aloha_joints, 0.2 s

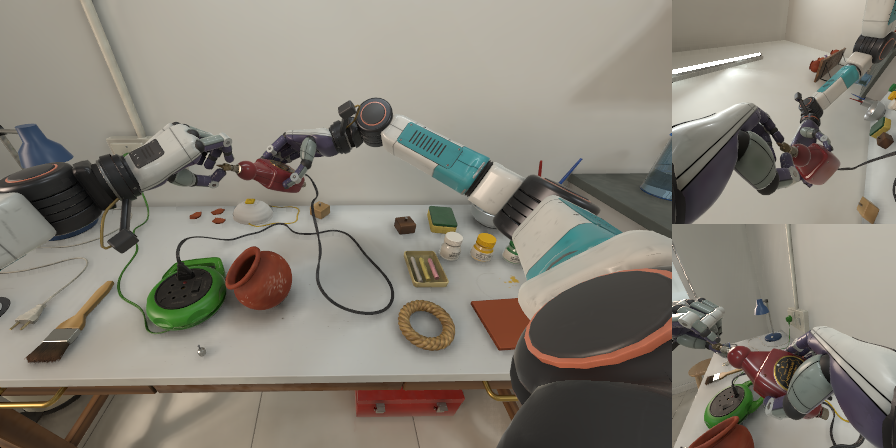R joints 39 70 -16 93 118 -53 8, 574 -335 976, 8 78 -62, 98 6 20, 67, tips 15 11 123, 20 94 122, 3 92 123, -13 94 121, -28 100 99. L joints 89 11 -82 71 -6 37 65, 568 -243 1021, 15 -87 -47, 37 49 -79, 3, tips 17 -32 104, 18 -63 105, 6 -36 87, -8 -31 78, -18 -32 70. Torso joints 278. Camera 140 -63 1201, 57 -59 -58, -72 -70 0
[1.557, 0.187, -1.423, 1.232, -0.107, 0.649, 1.133, 0.03, 0.017, -0.032, 0.104, 0.018, -0.063, 0.105, 0.006, -0.036, 0.087, -0.008, -0.031, 0.078, -0.018, -0.032, 0.070, 0.679, 1.229, -0.277, 1.622, 2.059, -0.923, 0.142, 0.72, 0.015, 0.011, 0.123, 0.020, 0.094, 0.122, 0.003, 0.092, 0.123, -0.013, 0.094, 0.121, -0.028, 0.100, 0.099, 0.278]

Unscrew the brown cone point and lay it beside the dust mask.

[1.557, 0.189, -1.423, 1.234, -0.107, 0.648, 1.132, 0.00, 0.018, -0.033, 0.104, 0.019, -0.058, 0.104, 0.006, -0.036, 0.087, -0.009, -0.031, 0.078, -0.018, -0.032, 0.070, 0.680, 1.231, -0.276, 1.623, 2.060, -0.924, 0.143, 0.56, 0.019, 0.059, 0.105, 0.020, 0.075, 0.123, 0.005, 0.070, 0.121, -0.013, 0.086, 0.121, -0.028, 0.100, 0.099, 0.278]
